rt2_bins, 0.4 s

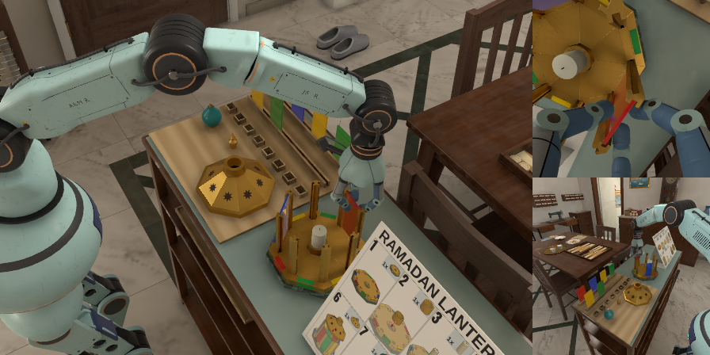R 560 -336 136, -4 0 -100, 100 -8 -4, 18, tips 0 -17 146, 14 9 146, -14 9 147. Base. Camera 29 -915 1052, 33 59 -74, 87 -50 -1

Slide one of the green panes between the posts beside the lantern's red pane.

0 128 131 147 128 128 128 204 128 123 128 132 130 128 123 131 128 128 128 128
